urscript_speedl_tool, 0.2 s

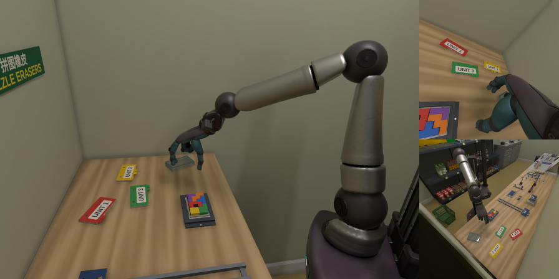R -58 418 746, -4 100 -4, -95 -2 32, 73, tips 15 3 125, 23 91 126, 6 91 125, -10 40 66, -21 40 59. Base. Camera 512, 2 41 91, 100 -4 0

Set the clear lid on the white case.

speedl(in_tool([-0.135, 0.103, 0.010, -0.02, 0.07, 0.67]), a=5)
rq_move(60)
set_thumb([0.000, 0.000, 0.000])
set_index([0.000, 0.000, 0.000])
set_middle([0.000, 0.000, 0.000])
set_ring([0.000, 0.000, 0.000])
set_little([0.000, 0.000, 0.000])
set_base([0.000, 0.000, 0.00])
